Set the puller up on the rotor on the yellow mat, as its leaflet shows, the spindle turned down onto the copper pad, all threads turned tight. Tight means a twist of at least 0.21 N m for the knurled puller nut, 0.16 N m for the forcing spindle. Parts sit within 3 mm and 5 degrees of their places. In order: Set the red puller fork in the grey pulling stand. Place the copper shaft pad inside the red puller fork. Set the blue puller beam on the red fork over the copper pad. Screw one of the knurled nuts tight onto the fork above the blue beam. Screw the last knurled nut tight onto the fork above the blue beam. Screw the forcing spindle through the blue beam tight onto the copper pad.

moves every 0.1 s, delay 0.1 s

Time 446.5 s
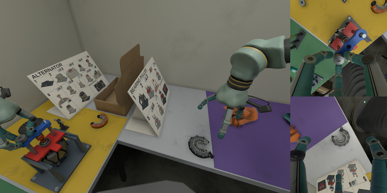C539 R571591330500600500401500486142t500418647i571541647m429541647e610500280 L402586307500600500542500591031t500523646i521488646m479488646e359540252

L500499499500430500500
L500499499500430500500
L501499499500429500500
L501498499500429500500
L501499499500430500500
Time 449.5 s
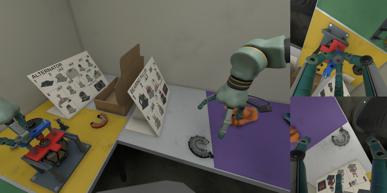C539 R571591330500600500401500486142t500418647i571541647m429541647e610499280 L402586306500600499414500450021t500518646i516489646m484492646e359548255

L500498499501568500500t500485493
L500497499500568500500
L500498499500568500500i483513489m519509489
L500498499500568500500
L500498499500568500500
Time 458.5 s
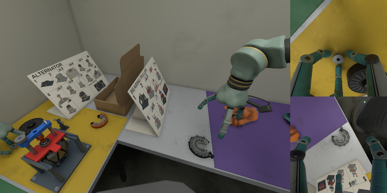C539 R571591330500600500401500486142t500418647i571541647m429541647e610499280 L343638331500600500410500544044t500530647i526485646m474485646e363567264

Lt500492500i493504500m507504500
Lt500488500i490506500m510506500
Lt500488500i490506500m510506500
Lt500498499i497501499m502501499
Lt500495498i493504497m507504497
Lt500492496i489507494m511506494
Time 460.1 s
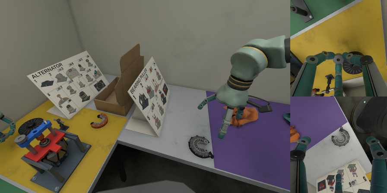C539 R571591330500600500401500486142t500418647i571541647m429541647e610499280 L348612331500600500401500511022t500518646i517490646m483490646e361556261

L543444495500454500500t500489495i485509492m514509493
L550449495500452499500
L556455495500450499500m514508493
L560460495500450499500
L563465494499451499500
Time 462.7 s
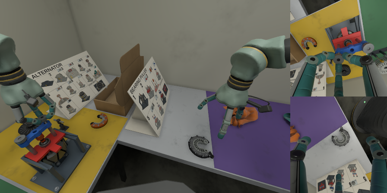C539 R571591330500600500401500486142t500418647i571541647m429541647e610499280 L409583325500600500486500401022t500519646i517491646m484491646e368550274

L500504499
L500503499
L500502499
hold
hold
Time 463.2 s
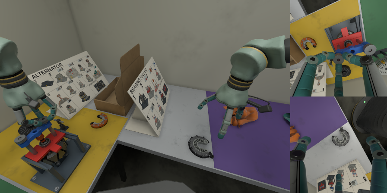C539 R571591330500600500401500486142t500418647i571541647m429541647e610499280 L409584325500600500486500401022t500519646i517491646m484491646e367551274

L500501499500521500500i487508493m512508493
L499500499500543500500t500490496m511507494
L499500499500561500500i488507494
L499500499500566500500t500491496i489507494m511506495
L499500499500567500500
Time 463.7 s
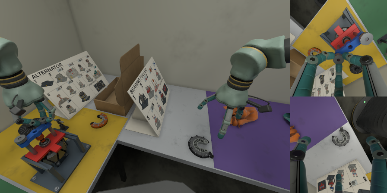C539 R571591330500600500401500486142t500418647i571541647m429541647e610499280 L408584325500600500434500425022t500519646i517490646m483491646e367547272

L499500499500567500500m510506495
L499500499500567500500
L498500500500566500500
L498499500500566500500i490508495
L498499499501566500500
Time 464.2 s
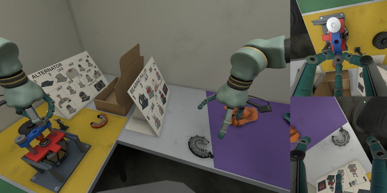C539 R571591330500600500401500486142t500418647i571541647m429541647e610499280 L408584325500600500401500514022t500518645i517490646m483491646e367542271

L498499499501566500500
L498499499501566500500
L498499499500566500500
L498499499500567500500
L499499499500567500500
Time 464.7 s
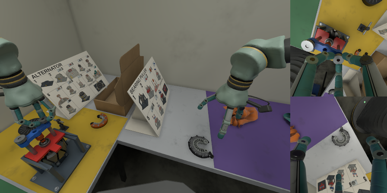C539 R571591330500600500401500486142t500418647i571541647m429541647e610499280 L408584325500600500456500590022t500518646i516490646m482491646e367538269

L499499499501567501500t500492497m512505495
L499499499501566500500
L499499499501566500500
L499499499500566500500
L499499499500566501500
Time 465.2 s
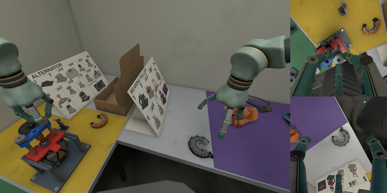C539 R571591330500600500401500486142t500418647i571541647m429541647e610499280 L408584325500600500550500586022t500519646i516491646m483491646e367534268

L499499499500566501500
L499499498500566500500
L499499498500567500500
L499499499500567500500
L499499499500567500500
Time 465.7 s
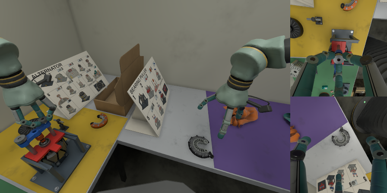C539 R571591330500600500401500486142t500418647i571541647m429541647e610499280 L408584325500600500600500506022t500519646i517491646m483491646e367531267

L499499499500566500500
L499500499500566500500
L500500499501566500500
L500499499501566500500
L499499499500563500500
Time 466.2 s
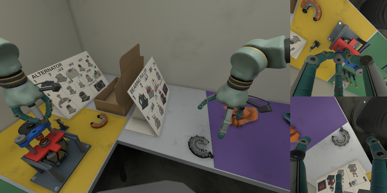C539 R571591330500600500401500486142t500418647i571541647m429541647e610499280 L408585325500600500561500420022t500519646i517491646m484491646e368528267

L499499499500545500500
Lt500490496i489506495m509505496
hold
hold
hold
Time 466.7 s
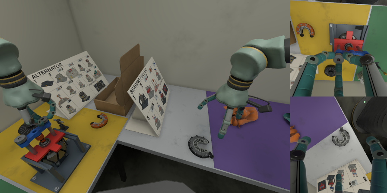C539 R571591330500600500401500486142t500418647i571541647m429541647e610499280 L408584325500600500525500403022t500519646i518491646m484491646e368527266

Lt500495498i494503498m505503498
L500500499500499500500t500501500i500501500m501500500
L500500499500494500500t500502500i501499500m499499500
L500500499500486500500t500503500i502499500m498499500
L500499499500468500500m498499500
L500499498500449500500
L500499498500436500500t500501500i501499500
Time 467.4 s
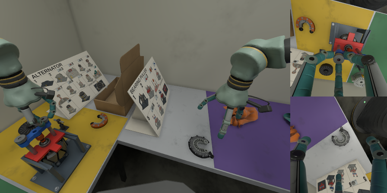C539 R571591330500600500401500486142t500418647i571541647m429541647e610499280 L408585325500600500554500416028t500523646i520490647m481489646e368528266

L500499498500431500500m499499500
L500499499500431500500m499499500
L500498499500430500500i500499500m499499500
L500498499500430500500
L500499499500430500500i500499500m499500500
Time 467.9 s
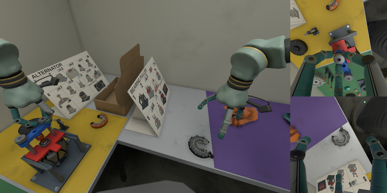C539 R571591330500600500401500486142t500418647i571541647m429541647e610499280 L408585325500600500600500503030t500523646i520489647m480488646e367531267

L501499499500431500500
L501499499500430500500
L501498499500430500500
L500499498500430500500
L500499499500431500500
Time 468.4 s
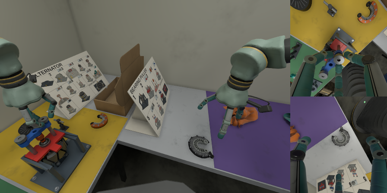C539 R571591330500600500401500486142t500418647i571541647m429541647e610499280 L408585325500600500549500587031t500523646i520488647m480488646e367535268

L500499498500431500500
L500499499500430500500
L500499499500430500500
L500499499500430500500
L500499499500430500500
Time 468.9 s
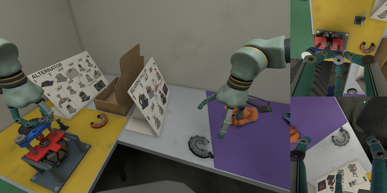C539 R571591330500600500401500486142t500418647i571541647m429541647e610499280 L408585325500600500451500587031t500523646i520488647m480488646e367539269

L500499498500430500500
L500499499500430500500
L500499499500431500500
L501499499500431500500
L501499499500430500500
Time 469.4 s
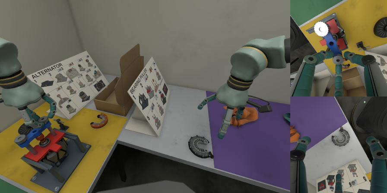C539 R571591330500600500401500486142t500418647i571541647m429541647e610499280 L408585325500600500400500502031t500523646i520488647m480488646e367544271

L501499499500430500500
L500498499500430500500
L500499499500431500500
L500499499500430500500
L500499499500434500500
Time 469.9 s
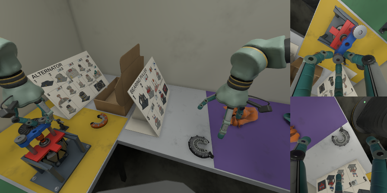C539 R571591330500600500401500486142t500418647i571541647m429541647e610499280 L408585325500600500447500415031t500523646i520488647m480488646e367549273

L500499499500453500500
hold
L500499498501493500500
hold
hold
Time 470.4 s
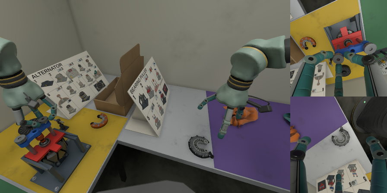C539 R571591330500600500401500486142t500418647i571541647m429541647e610499280 L408585325500600500486500401031t500523646i520488647m480488646e367551273

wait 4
L500499499
hold
hold
Lt500495500i496503500m504502500
L500499499500501500500
L500499499500506500500t500495500i495503500m504502500
L500499499500514500500t500499500i498501499m501500500
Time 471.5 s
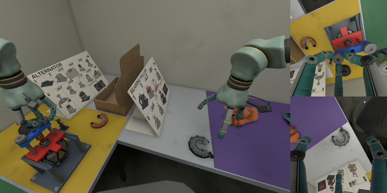C539 R571591330500600500401500486142t500418647i571541647m429541647e610499280 L408585325500600500485500401025t500520647i519489647m482490646e367551273

L499499499500533500500t500496498i493504497m505502498
L499499499500551500500t500493497i491506495m508504496
L499499499500564500500t500493497i491507495
L500499499500568500500t500493497i490508495m508505496
L500499498500569500500t500492496i489509494m509505495
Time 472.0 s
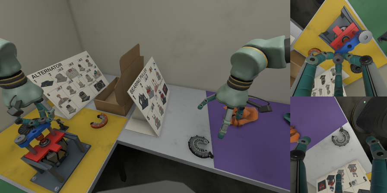C539 R571591330500600500401500486142t500418647i571541647m429541647e610499280 L408585325500600500431500428023t500519646i517489647m484491646e367547272

L500499498500570500500t500491496i488509494m510506495
L499499498500570500500
L499498498500570500500i489510494m511506495
L499498498500569500500
L500498498500569500500
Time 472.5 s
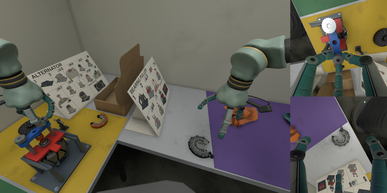C539 R571591330500600500401500486142t500418647i571541647m429541647e610499280 L408585325500600500402500522022t500518646i516489646m483491646e366542270

L500499498500569500500
L499499498501570500500
L499498498501570500500
L499499498500570500500i491510494m512504494
L499499498500570500500
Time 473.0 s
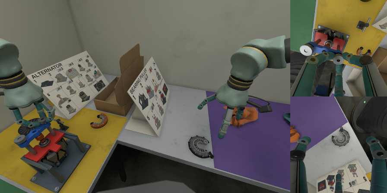C539 R571591330500600500401500486142t500418647i571541647m429541647e610499280 L408585325500600500469500595022t500519646i516489646m483491646e366537269

L499499498500570500500
L499498499500570500500
L499498499500569500500
L499499499500569500500
L499499499501569500500
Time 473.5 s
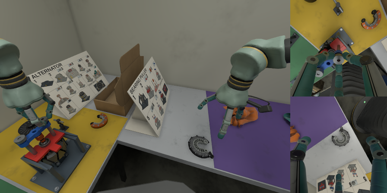C539 R571591330500600500401500486142t500418647i571541647m429541647e610499280 L408585325500600499565501576022t500519646i516490646m483491646e367534268

L499499499501570500500
L499498499500570500500
L499498499500570500500
L499498499500570500500
L499499499501570500500
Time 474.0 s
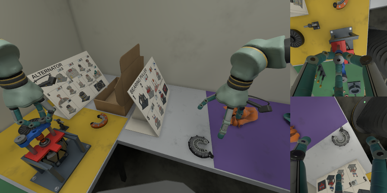C539 R571591330500600500401500486142t500418647i571541647m429541647e610499280 L408585325500600499599500483022t500519646i517491646m484491645e367530267

L499499499501570500500i491509495m510504496
L500498499500570500500
L500498499500566501500
L500499499500547501500
Li489508494m509505496
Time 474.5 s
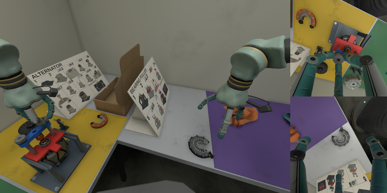C539 R571591330500600500401500486142t500418647i571541647m429541647e610499280 L408585325500600500538500407022t500519646i518491647m485491645e368528266

L500499499500507500500t500491496i491507495m507504497
Lt500493497i493506496m505503498
hold
Lt500495498i494505497m504502498
Lt500498499i498502499m501501499
L500499499500499500500t500501500i501500500m499500500
L500499499500494500500t500502500i502499500m498499500
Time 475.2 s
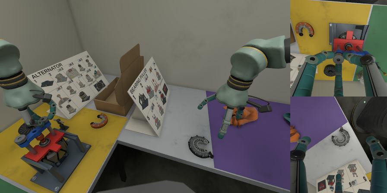C539 R571591330500600500401500486142t500418647i571541647m429541647e610499280 L408585325500600500526500404025t500520646i519490647m483491646e368528266

L500499499500486500500t500503500i502499500m498498500
L500499499500468500500
L500498498500450500500
L500498498500437500500i500499500m498499500
L500498498500433500500
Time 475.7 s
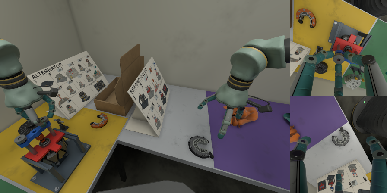C539 R571591330500600500401500486142t500418647i571541647m429541647e610499280 L407585325500600500570500428030t500523647i521489647m481489646e368529267

L500499499500432500500i500499500m498500501
L500499499500431500500m499500501
L501499499500431500500
L501499499500431500500
L501499499500431500500
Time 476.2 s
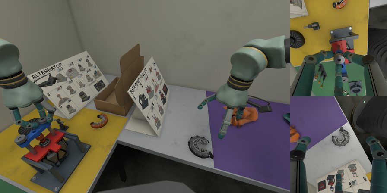C539 R571591330500600500401500486142t500418647i571541647m429541647e610499280 L408585325500600499598500521031t500523647i521488647m479488647e367532268

L500499499500431501500e500505503
L500499499500431501500
L500499498500431500500
L500499498500432500500
L500498499500432500500
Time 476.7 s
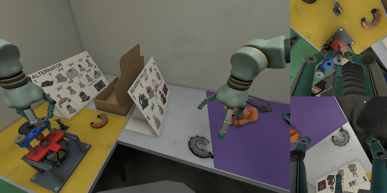C539 R571591330500600500401500486142t500418647i571541647m429541647e610499280 L408585325500600500533500594031t500523647i521488647m479488647e367535268

L500499499500431500500
L500499499500431500500
L500499498500431500500
L500499499500431500500
L500499499500431500500
